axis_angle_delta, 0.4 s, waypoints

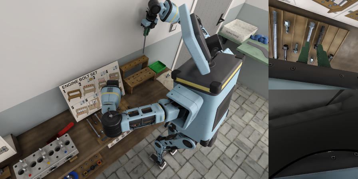R 556 -85 405, 18 -2 -98, -11 -99 0, 13. L 415 345 67, -4 -3 -100, -5 -100 4, 21. Base. Camera -86 753 1002, 42 -50 -76, -71 -70 7

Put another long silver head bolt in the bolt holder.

right position: 0.0 0.1 0.1; rotation: -0.59 -0.59 -0.56 0.2; gripper: 0.0
left position: -0.3 1.0 -1.3; rotation: 0.26 -0.59 -0.77 3.9
base: 0.0 0.0 0.0
